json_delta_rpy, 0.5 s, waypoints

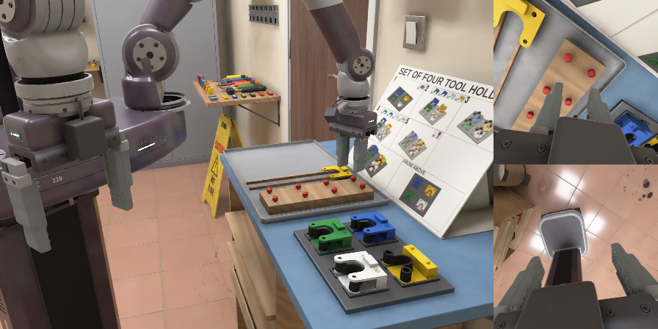R 312 -158 230, 0 0 -100, 0 -100 0, 94. L 363 471 88, 1 -1 -100, 96 -29 1, 36. Base. Camera 706 -377 444, -56 74 -37, 81 59 -4

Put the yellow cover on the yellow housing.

{"right": {"position": {"x": -0.3, "y": 0.4, "z": 0.1}, "rotation": {"roll": -0.1, "pitch": -0.1, "yaw": 0.0}}, "left": {"position": {"x": -63.4, "y": 112.6, "z": -21.5}, "rotation": {"roll": 0.5, "pitch": 0.5, "yaw": -22.5}}}
